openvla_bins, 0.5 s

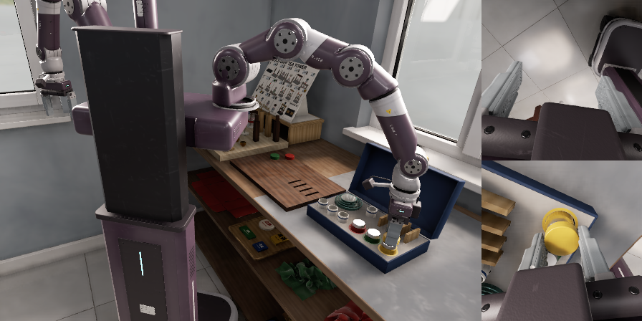R 410 204 901, -3 91 42, -42 37 -83, 41. L -673 -178 1249, -3 91 42, 97 12 -19, 94. Base. Camera 645, 3 -91 -42

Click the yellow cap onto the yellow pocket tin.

128 136 133 128 128 128 3 128 128 128 128 128 128 255 128 128 128
